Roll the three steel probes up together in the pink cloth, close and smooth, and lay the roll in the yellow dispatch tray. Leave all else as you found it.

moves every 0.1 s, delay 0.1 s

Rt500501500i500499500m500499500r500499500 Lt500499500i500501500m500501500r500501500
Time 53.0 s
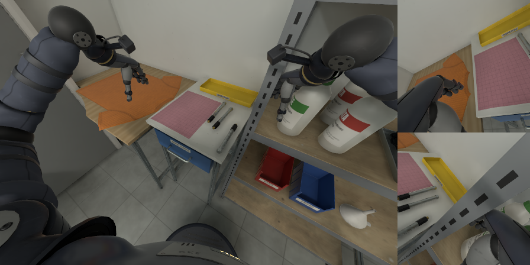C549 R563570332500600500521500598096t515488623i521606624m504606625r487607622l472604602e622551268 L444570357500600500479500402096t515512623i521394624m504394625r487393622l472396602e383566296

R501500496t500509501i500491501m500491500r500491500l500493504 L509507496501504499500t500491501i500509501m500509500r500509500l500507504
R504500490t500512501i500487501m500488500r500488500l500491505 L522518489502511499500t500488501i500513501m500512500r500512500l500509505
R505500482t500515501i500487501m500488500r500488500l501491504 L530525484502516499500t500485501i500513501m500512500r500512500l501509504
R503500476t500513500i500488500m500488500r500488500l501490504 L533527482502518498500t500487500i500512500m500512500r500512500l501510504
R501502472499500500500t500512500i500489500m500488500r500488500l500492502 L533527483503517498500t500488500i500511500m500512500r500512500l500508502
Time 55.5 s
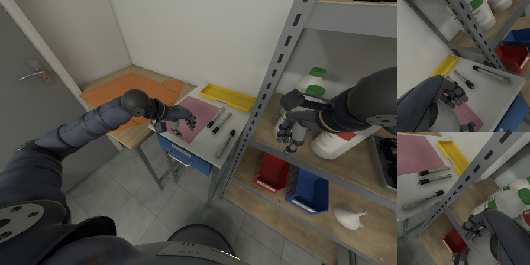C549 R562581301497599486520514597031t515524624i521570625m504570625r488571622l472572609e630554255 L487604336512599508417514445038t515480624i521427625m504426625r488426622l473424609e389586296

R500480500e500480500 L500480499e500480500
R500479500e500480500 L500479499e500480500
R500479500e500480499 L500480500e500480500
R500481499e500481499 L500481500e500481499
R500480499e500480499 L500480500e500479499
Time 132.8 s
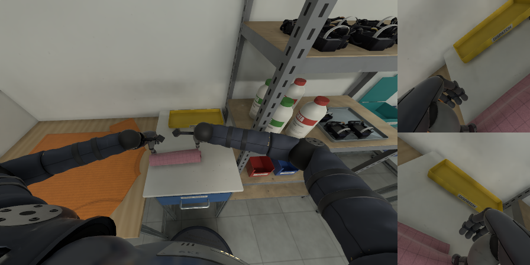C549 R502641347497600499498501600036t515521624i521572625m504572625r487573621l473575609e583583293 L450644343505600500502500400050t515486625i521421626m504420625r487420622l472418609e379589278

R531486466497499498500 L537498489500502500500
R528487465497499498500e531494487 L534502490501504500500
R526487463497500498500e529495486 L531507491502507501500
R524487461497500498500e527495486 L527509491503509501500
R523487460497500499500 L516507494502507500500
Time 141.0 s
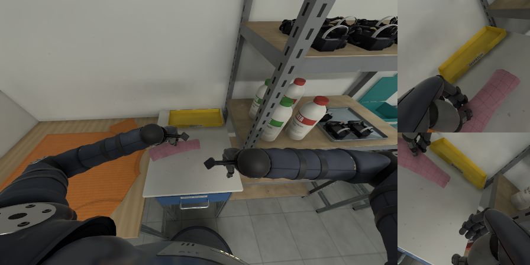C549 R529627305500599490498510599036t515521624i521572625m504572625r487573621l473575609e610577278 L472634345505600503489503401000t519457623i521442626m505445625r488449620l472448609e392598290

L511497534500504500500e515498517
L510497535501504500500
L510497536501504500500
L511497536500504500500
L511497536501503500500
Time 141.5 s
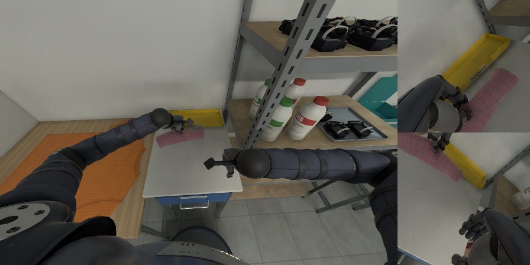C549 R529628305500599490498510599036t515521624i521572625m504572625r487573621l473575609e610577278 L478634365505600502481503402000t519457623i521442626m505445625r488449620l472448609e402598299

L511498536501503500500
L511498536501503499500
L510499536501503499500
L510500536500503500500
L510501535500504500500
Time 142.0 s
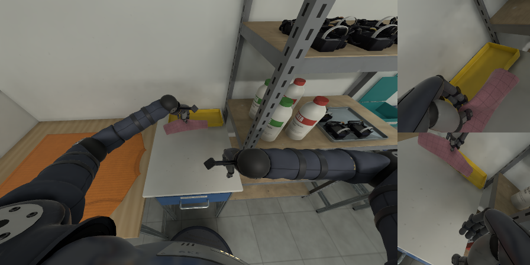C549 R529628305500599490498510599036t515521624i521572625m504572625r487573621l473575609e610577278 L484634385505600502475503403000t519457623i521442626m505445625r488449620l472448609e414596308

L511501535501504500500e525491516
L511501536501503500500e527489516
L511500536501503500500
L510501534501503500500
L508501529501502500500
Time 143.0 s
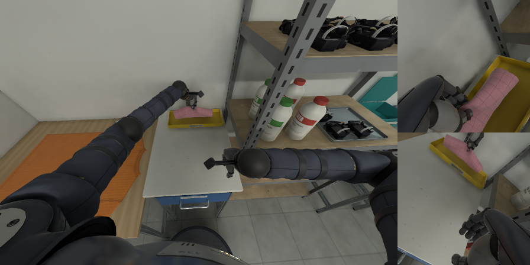C549 R529628305500599490498510599036t515521624i521572625m504572625r487573621l473575609e610577278 L493636414505600502467503406000t519457623i521442626m505445625r488449620l472448609e443586320

hold
hold
hold
hold
hold
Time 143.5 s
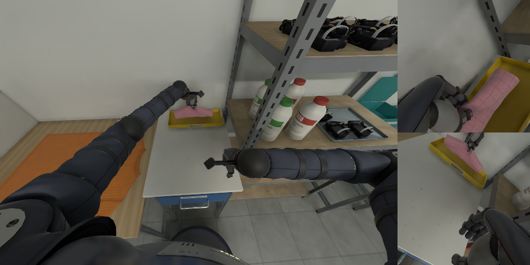C549 R529628305500599490498510599036t515521624i521572625m504572625r487573621l473575609e610577278 L493636414505600502467504406000t519457623i521442626m505445625r488449620l472448609e443586320

hold
hold
L500506500
L500512500
L500515499
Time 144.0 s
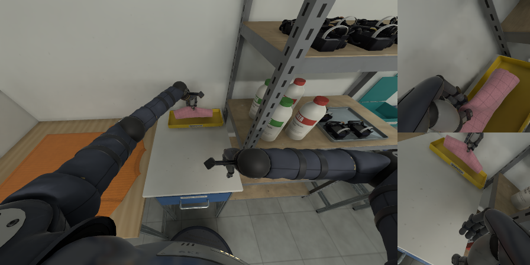C549 R529628305500599490498510599036t515521624i521572625m504572625r487573621l473575609e610577278 L493639414505600502467503406000t519457623i521442626m505445625r488449620l472448609e444587320

L500514500
L500513500
L501510499
L500508499
L500506500
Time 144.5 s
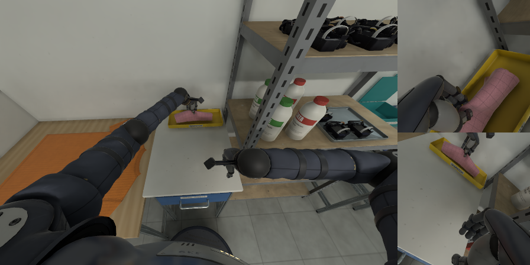C549 R529628305500599490498510599036t515521624i521572625m504572625r487573621l473575609e610577278 L493646414505600502467504406000t519457623i521442626m505445625r488449620l472448609e447589319

L500506500
L500507499
hold
Li499517494
L499503500
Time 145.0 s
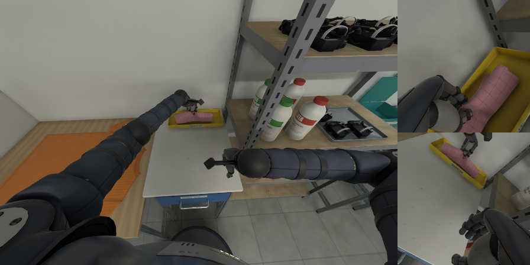C549 R529628305500599490498510599036t515521624i521572625m504572625r487573621l473575609e610577278 L493648414505600503467504406000t519457623i522442626m505446625r488449620l472448609e448590319

hold
hold
hold
L500504499t499483492i498513494m499504498r500498501l500498500
Lt497498498i499502498m499496500r500491501l499491501
L499505499t496513501i499491499m499488501r500488501l499484501
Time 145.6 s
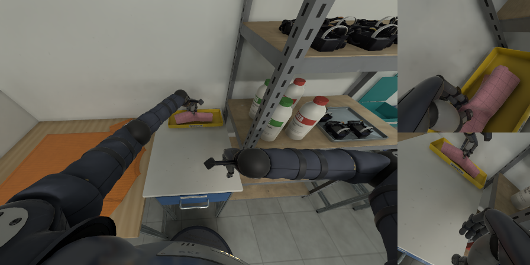C549 R529628305500599490498510599036t515521624i521572625m504572625r487573621l473575609e610577278 L493648414505600503467504406000t519458623i522442626m504445625r488447621l472447609e448589319

Lt497518502i500488500m500487501r500485501l500488500
L499505499499500500500t498518502i500487500m500489500l500490499
L500503500t499508501i500492500m500495500r500494500l501494499
L500501500i500496500
L500500500i500501500
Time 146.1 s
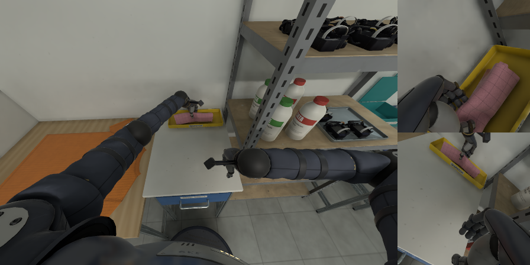C549 R529628305500599490498510599036t515521624i521572625m504572625r487573621l473575609e610577278 L493650414505600502467503406032t515476625i521428625m504430625r488431622l472429609e449590319

L500501500i500503500l500499500
hold
L500497500
L500492500
L499487500
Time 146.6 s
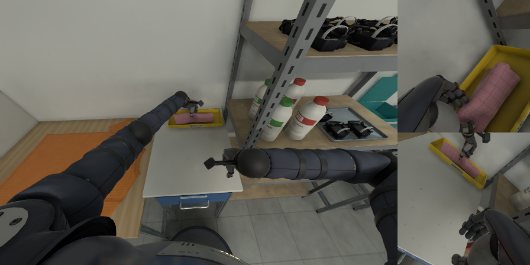C549 R529628305500599490498510599036t515521624i521572625m504572625r487573621l473575609e610577278 L493649414505600502467504406031t515476625i521431625m504430625r488430622l472428609e449589319

L499483499
L498480496
L497478492
L494478486e471500498
L492480483
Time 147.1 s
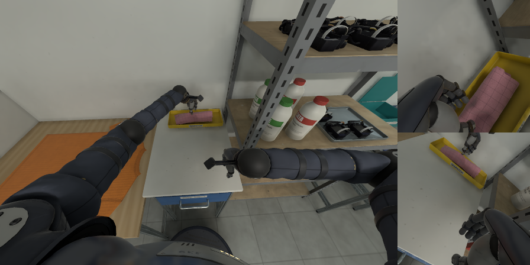C549 R529628305500599490498510599036t515521624i521572625m504572625r487573621l473575609e610577278 L492639412505600502467504406031t515476625i521431625m504430625r488430622l472428609e438589318

L494488488
hold
hold
L501501500
hold
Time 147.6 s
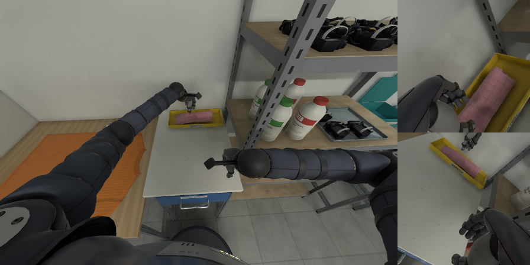C549 R529628305500599490498510599036t515521624i521572625m504572625r487573621l473575609e610577278 L490635408505600502467504406031t515476625i521431625m504430625r488430622l472428609e433590318

L498499497
L491496484500498501500
L485493470499495501500
L481492463499494501500
L481491462499494502500
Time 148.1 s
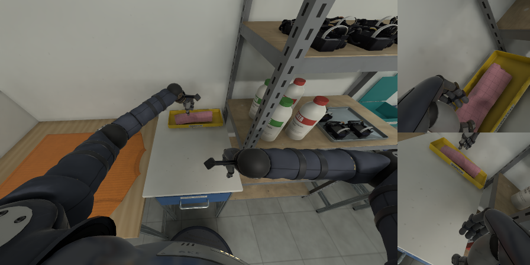C549 R529628305500599490498510599036t515521624i521572625m504572625r487573621l473575609e610577278 L485633399504600502472503404031t515476625i521431625m504430625r488430622l472428609e421593313

L481492462499494502500
L482492462498494502500
L482492462498494502500e471497486
L483492465499494501500
L489495477
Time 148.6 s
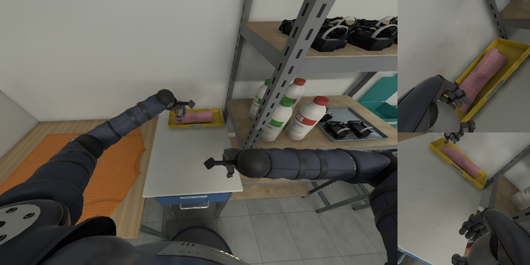C549 R529628305500599490498510599036t515521624i521572625m504572625r487573621l473575609e610577278 L475628379500600501483501401031t515476625i521431625m504430625r488430622l472428609e405593305

L496498492499499501500
hold
hold
hold
hold
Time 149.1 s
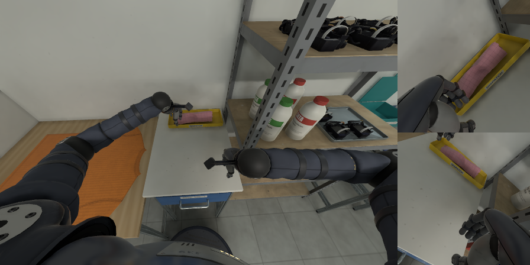C549 R529628305500599490498510599036t515521624i521572625m504572625r487573621l473575609e610577278 L473628375500600500485500401031t515476625i521431625m504430625r488430622l472428609e404593304

hold
L500500499
hold
hold
hold
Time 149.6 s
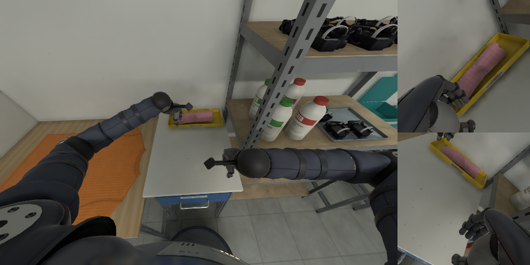C549 R529628305500599490498510599036t515521624i521572625m504572625r487573621l473575609e610577278 L473628375500600500485500401031t515476625i521431625m504430625r488430622l472428609e404593304

hold
hold
hold
hold
hold
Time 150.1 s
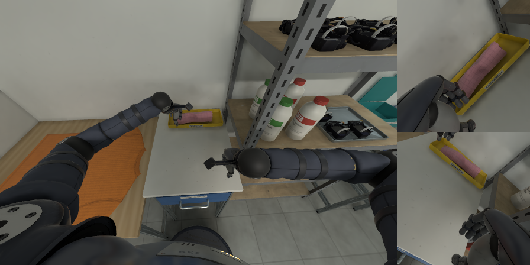C549 R529628305500599490498510599036t515521624i521572625m504572625r487573621l473575609e610577278 L473628375500600500485500401031t515476625i521431625m504430625r488430622l472428609e404593304

hold
hold
hold
hold
hold
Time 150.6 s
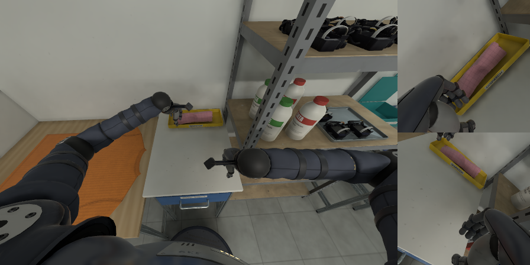C549 R529628305500599490498510599036t515521624i521572625m504572625r487573621l473575609e610577278 L473628375500600500485500401031t515476625i521431625m504430625r488430622l472428609e404593304

done
